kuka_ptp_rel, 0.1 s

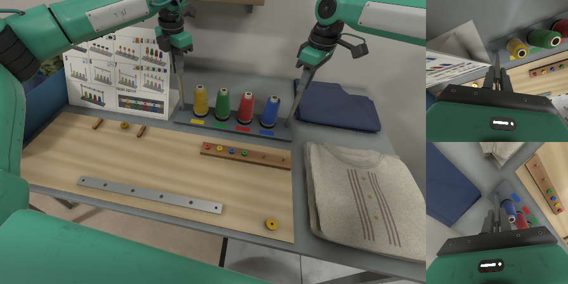R joints 109 21 -108 74 111 -83 169, 695 -97 188, 0 1 -100, -87 50 0, 14. L joints 99 42 -91 82 -85 96 -169, 677 295 187, 0 0 -100, -48 -88 0, 14. Torso joints 549. Base. Head 15 50. Camera 131 37 537, 62 15 -77, 25 -97 1

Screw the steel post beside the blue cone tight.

R: PTP_REL {A1 0.00, A2 -0.02, A3 0.00, A4 0.02, A5 0.03, A6 -0.04, A7 0.10}
R: GRIP(29.3)
L: PTP_REL {A1 0.00, A2 -0.06, A3 0.01, A4 0.04, A5 0.00, A6 -0.03, A7 0.26}
L: GRIP(29.2)
